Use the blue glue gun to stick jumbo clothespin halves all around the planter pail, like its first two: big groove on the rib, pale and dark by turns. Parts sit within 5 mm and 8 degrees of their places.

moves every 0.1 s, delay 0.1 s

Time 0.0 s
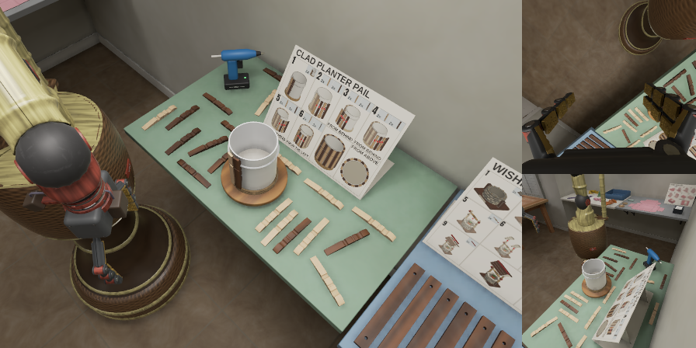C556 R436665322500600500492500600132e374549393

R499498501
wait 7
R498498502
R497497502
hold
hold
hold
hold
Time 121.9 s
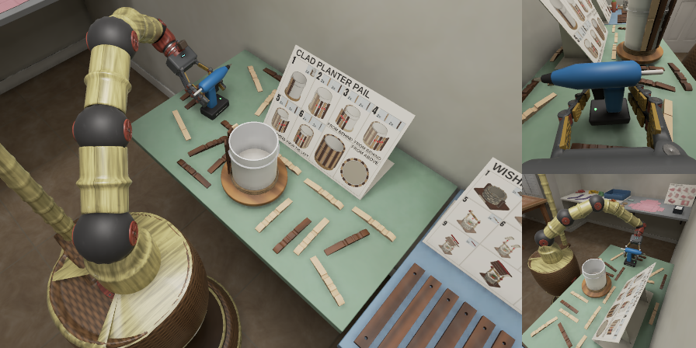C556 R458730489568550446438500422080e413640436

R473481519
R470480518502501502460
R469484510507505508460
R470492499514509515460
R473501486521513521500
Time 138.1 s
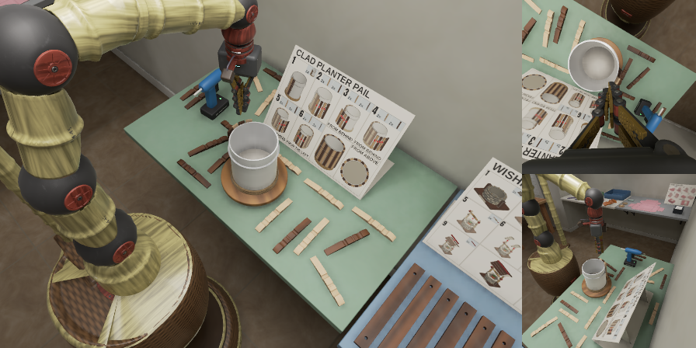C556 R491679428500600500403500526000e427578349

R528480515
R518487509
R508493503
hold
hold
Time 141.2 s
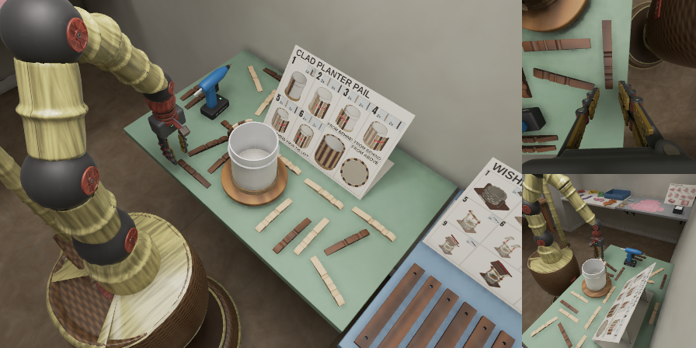C556 R434737431500600500433500426040e423584368

R501499500
hold
hold
hold
R499503500500500500490
R498509500
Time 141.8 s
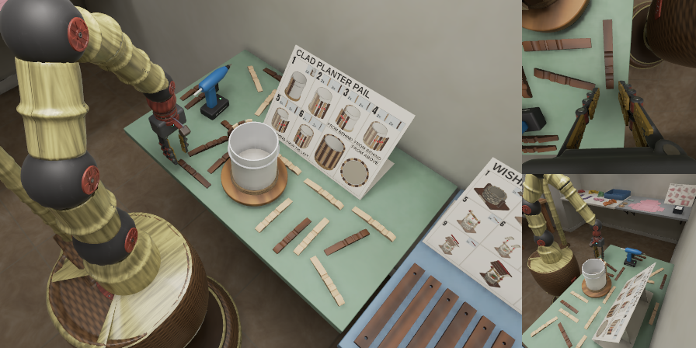C556 R435737431500600500433500426040e423584369

R498514500
R499516500
R500513500
R500509499
hold
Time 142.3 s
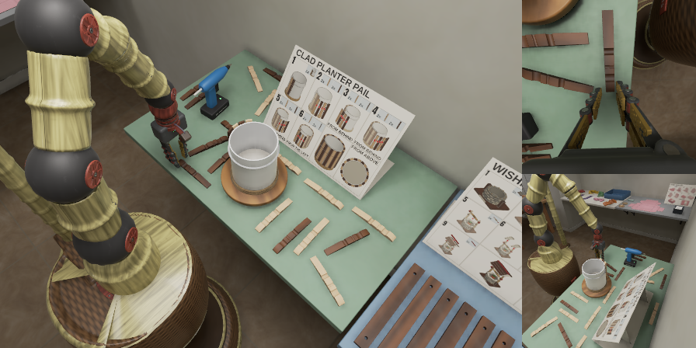C556 R434745432500600500433500426030e424588375

hold
hold
R500499498500500500487
hold
hold
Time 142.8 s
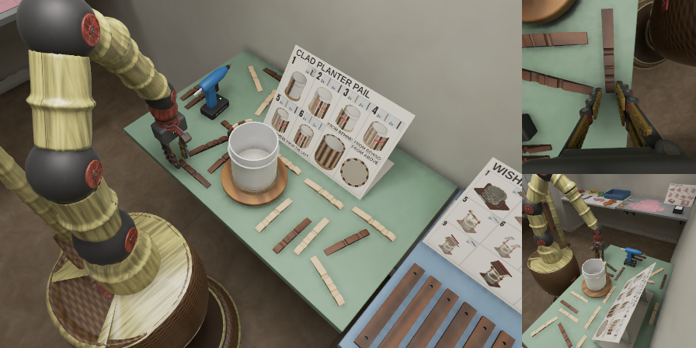C556 R434746432500600500433500426030e424588376

R500498499
hold
hold
hold
hold
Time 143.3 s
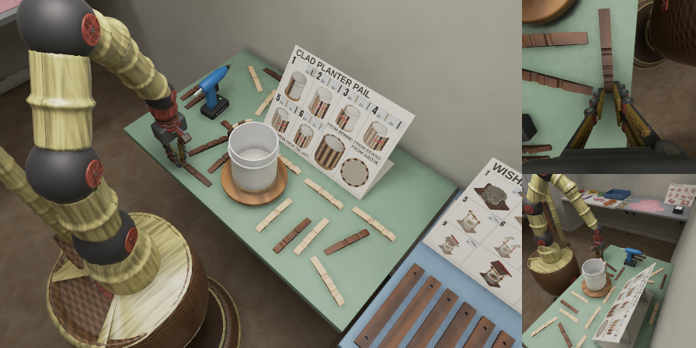C556 R434746432500600500433500426018e424588376

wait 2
R500493499
R500485500501500500500
R498474507503501503500
R496467516506503506500
R494463530510506510500
R491464541514509514500
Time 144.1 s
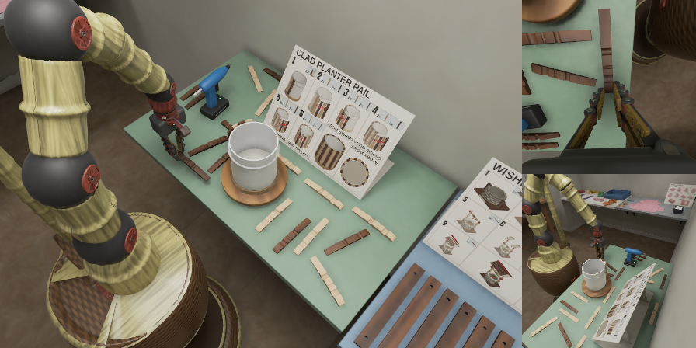C556 R433737435496600504431500427018e423585369

R490463549517510517500
R489463552519510517500
R490462553521511516500
R490463553522511516500
R490463552522511515500
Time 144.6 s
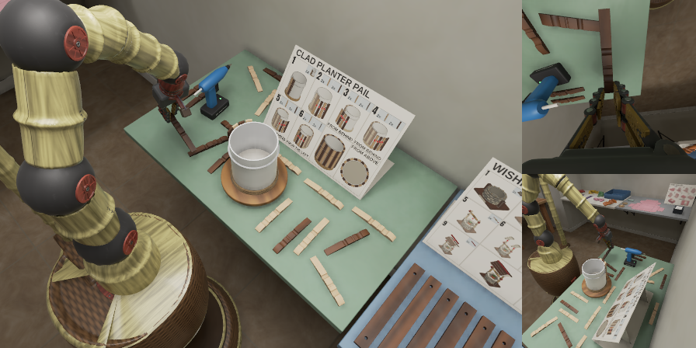C556 R428718460474590535420500440018e425583363

R491466549523510514500
R493477536524508514500
R496490523525505514500
R498500513527503514500
R500511506531502516500
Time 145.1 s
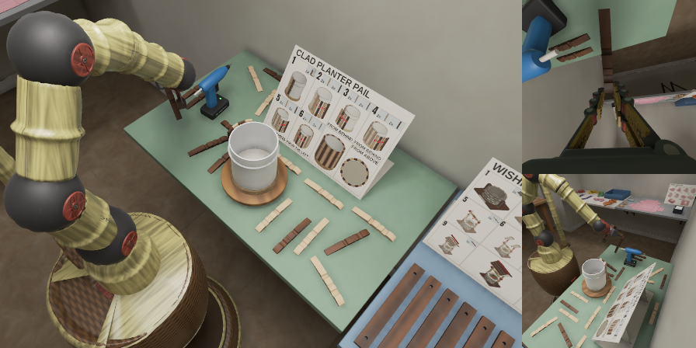C556 R424706481463564567412499452018e426590362

R503518500532502516500
R505517496527502513500
R503509496518501508500
R500503496509501504500
hold
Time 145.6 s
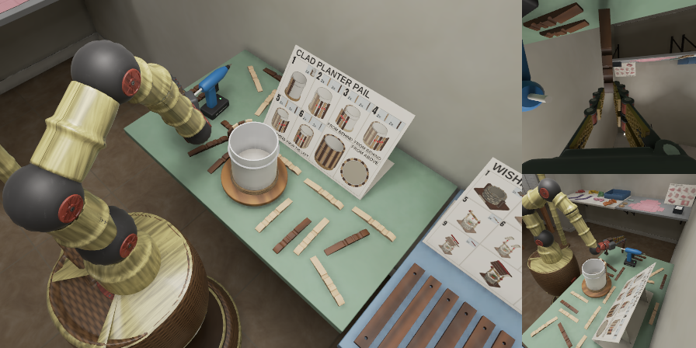C556 R425712483455513588411500455018e435611376

hold
hold
hold
R501503498
R501507496
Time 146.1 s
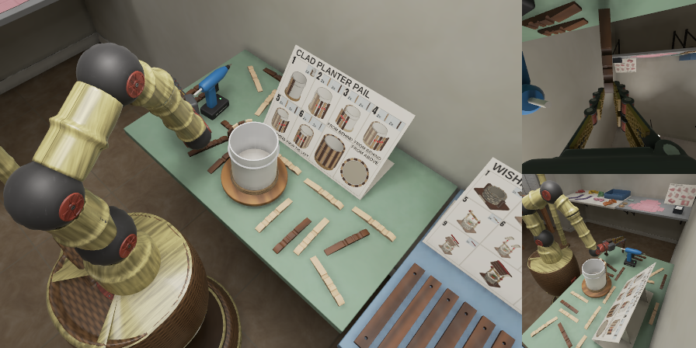C556 R424713483456510589411500455018e435613377

R503509492499500500500
R506508487498500499500
R509506481496500498500
R510508476493500497500
R512513473489500495500
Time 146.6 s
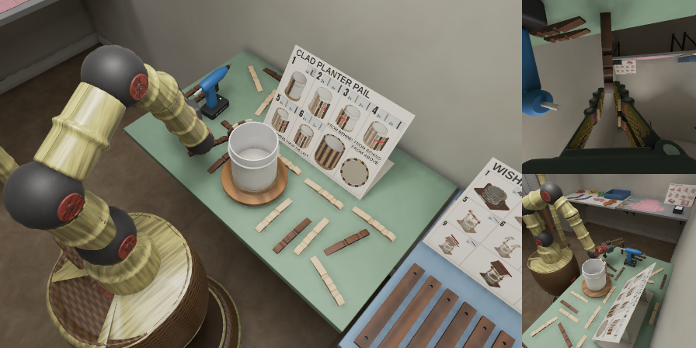C556 R427716479455512589411500455019e437613376

R513513472487500493500
R513515471485500492500
R512518473483500492500
R510518479482500491500
R508518484482500491500
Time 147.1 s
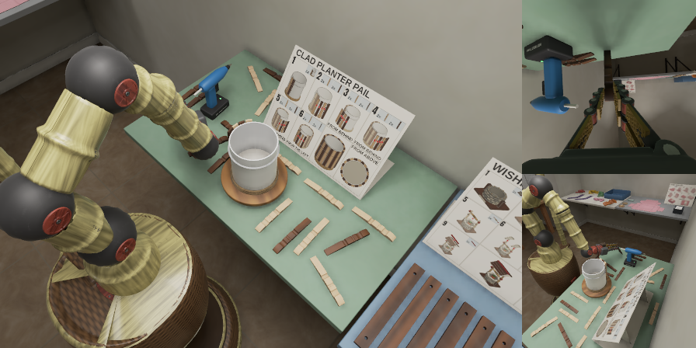C556 R433723465458536583411500455019e436605366

R506517487483500491500
R505517488483500491500
R504516490483500491500
R504515492483500491500
R503514494483500492500
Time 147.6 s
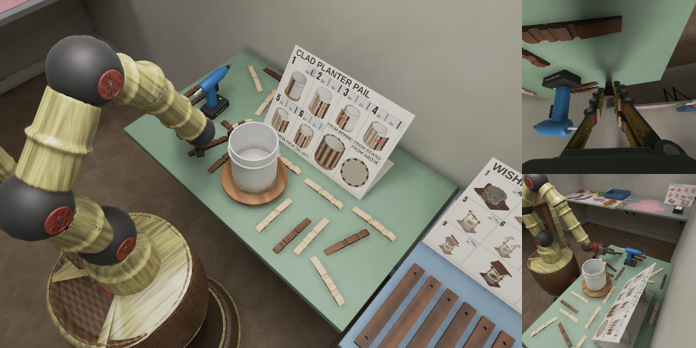C556 R437733458466565568411500455019e433599364

R502512496483500492500
R501511497483500491500
R500510498483499491500
R500509499483499492500
R500508499484500492500
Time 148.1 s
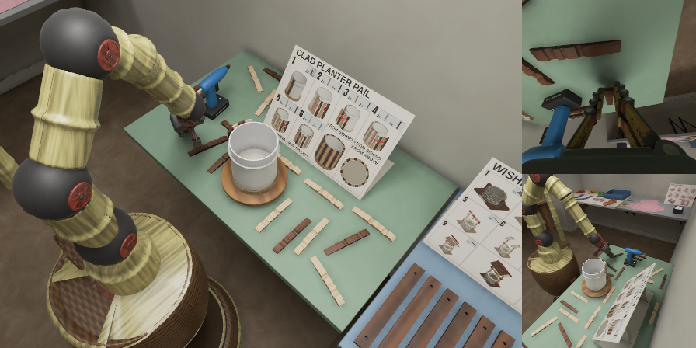C556 R437740457477587544411500455019e431592373

R499507500484500492500
R499505500485500492500
R499505500487500492500
R500504499489500494513
R500502499492500496500
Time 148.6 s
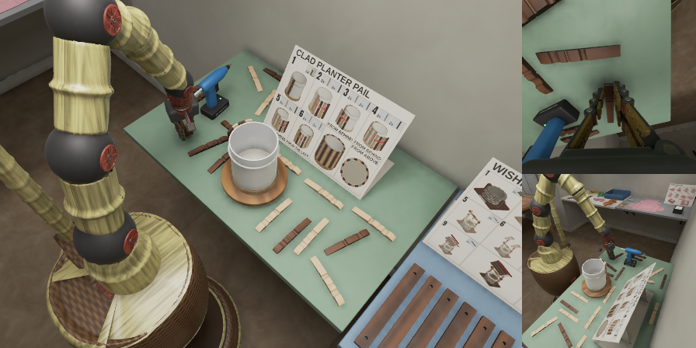C556 R437744457490598519411500455019e429590386

hold
hold
hold
hold
hold
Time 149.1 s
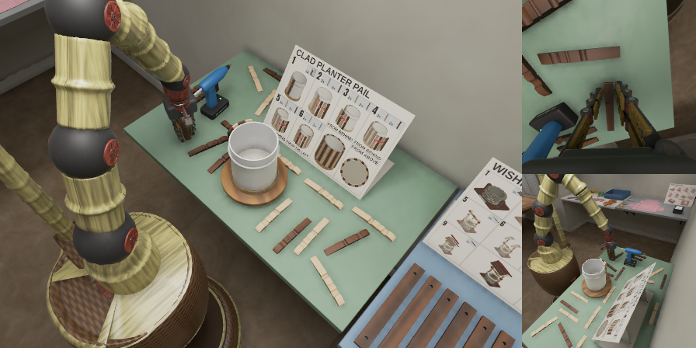C556 R437745457494599512411500455032e428591389

hold
R501491498
R500483497499500499540
R492473495494498496540
R483469495486494493540
R479469506476489486540
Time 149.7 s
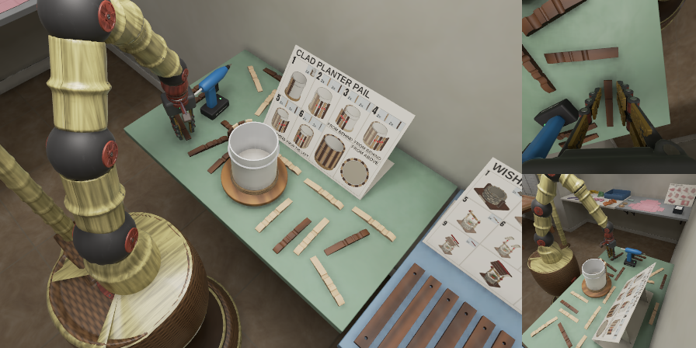C556 R436739456495600509411500454032e426588386

R480474519468486479540
R490478534467486475540
R500481542470487475500
R509482545474488477500
R516484549477489478500
